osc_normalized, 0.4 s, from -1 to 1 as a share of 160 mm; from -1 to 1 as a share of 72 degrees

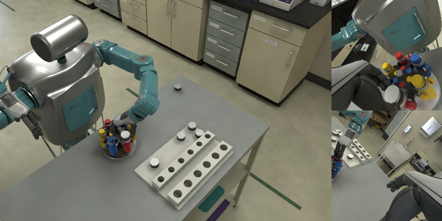R 299 -314 322, 0 0 -100, 100 -1 0, 96, tips 15 -12 123, 21 106 124, 4 106 125. L 478 -46 144, 0 -1 -100, 88 48 0, 41, tips 15 -19 124, 21 -75 126, 4 -75 125. Base. Camera 1035 -568 1016, -40 59 -70, 83 56 1

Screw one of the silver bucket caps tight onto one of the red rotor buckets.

[0.000, 0.000, 0.000, 0.000, 0.000, 0.000, -1.00, 0.000, 0.000, 0.000, 0.000, 0.000, 0.000, 0.000, 0.000, 0.000, -0.003, 0.000, 0.022, 0.000, -0.001, 0.621, 0.15, 0.000, 0.000, 0.000, 0.000, 0.000, 0.000, 0.000, 0.000, 0.000, 0.000, 0.000, 0.000]
